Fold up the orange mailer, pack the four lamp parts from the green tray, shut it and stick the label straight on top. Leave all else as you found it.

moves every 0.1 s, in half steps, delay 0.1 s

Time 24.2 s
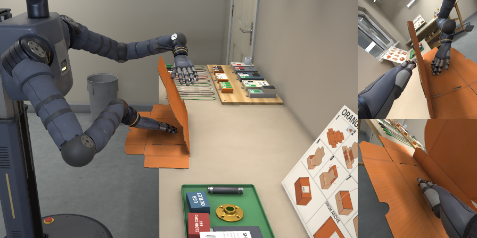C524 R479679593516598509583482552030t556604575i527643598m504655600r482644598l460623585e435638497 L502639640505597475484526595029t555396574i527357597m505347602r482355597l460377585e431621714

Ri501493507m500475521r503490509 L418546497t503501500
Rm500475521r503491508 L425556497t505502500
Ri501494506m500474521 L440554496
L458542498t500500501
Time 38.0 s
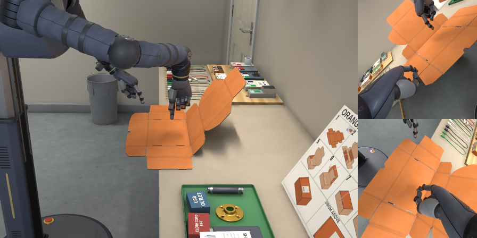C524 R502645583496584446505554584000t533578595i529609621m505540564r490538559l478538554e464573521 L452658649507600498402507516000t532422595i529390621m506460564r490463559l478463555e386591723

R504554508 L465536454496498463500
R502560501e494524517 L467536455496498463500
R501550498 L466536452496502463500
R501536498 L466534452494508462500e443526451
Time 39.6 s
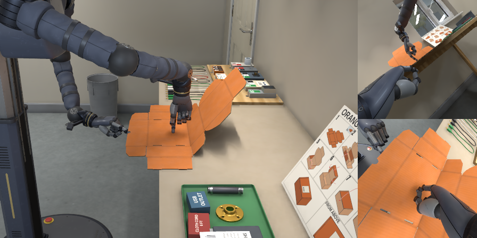C524 R503660585497586448505552585000t533578595i529607622m505540564r490538559l478538554e463581529 L446688616564574480429567523000t532422595i529390621m506460564r490463559l478463555e371620689

hold
Ri500510496
Ri500509496
Ri500509496
Ri500510496
L504502501
Ri500510496
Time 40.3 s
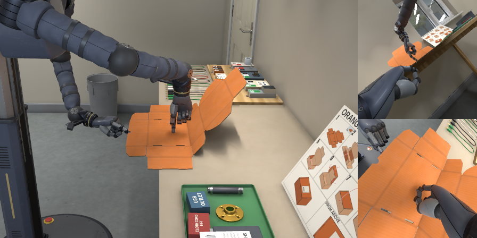C524 R503660584497586448505552585000t533578595i529609622m505540564r490538559l478538554e463580528 L447688616564574480429567523000t532422595i529390621m506460564r490463559l478463555e371620688

hold
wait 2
L506476496
L508450488
Ri500510496 L510440489
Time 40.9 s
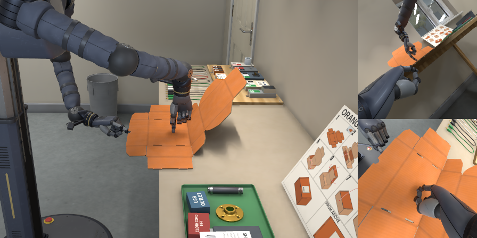C524 R503660584497586448505552585000t533578595i529610622m505540564r490538559l478538554e463580528 L447685615564574480429567523000t532422595i529390621m506460564r490463559l478463555e369619690

L515438493500502500500
Ri501509495 L525438496499502502500
Ri501511495 L535440497501502504500i500495498
Ri501510495 L543446498504502512500
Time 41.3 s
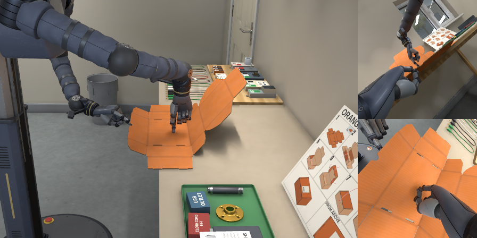C524 R503660584497586448505552585000t533578595i528610621m505540564r490538559l478538554e463580528 L450672614562575479428566523000t532422595i528396623m506460564r490463559l478463555e367617693

Ri501509495 L547450499507502522500i501493498
Ri501509495 L555458500508502526500
L562470498508502526500i501492497
Ri501509496 L566482497509502529500i501492497
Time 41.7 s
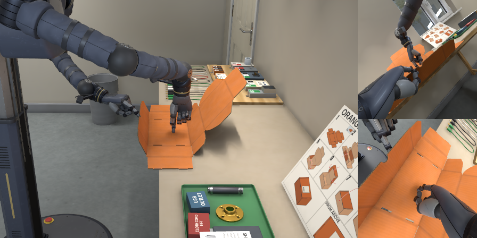C524 R503660584497585448505552585000t533578595i528611620m505540564r490538559l478538554e463580528 L459662614550585483420553528000t532422595i528397624m506460564r490463559l478463555e372618693

Ri501508497 L565496497510502531500i501490496
Ri501507497 L560510497512504532500i501489496e611500509
L557524501512504534500i501488495
Ri502507497 L548532502512502534500
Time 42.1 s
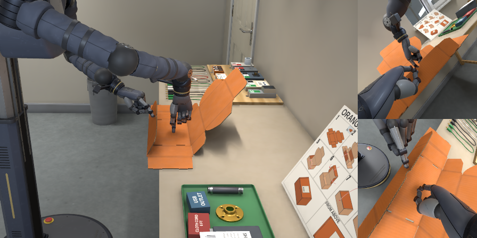C524 R503660584497585448505552585000t533578595i528611621m505540564r490538559l478538554e463580528 L469662613533594488412535532000t532422595i529391622m506460564r490463559l478463555e389619695

L535536502512502532500
Ri504508497 L524536504511500523500
Ri504506498 Li500501501
Ri505506498 L508524507506500508500i500505503
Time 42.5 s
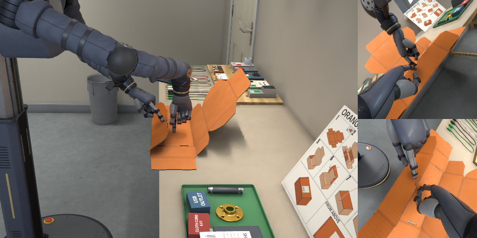C524 R503660584498585448506552585000t533578595i526612620m505540564r490538559l478538554e463580529 L475664613518598492409519536000t532422595i529380616m506460564r490463559l478463555e402618694

Ri505505498 L503510510501502503500
Ri505504498 L490496518501504498500
L473480524500506494500i499507503
Ri503502499 L459474533499506496500i498507503
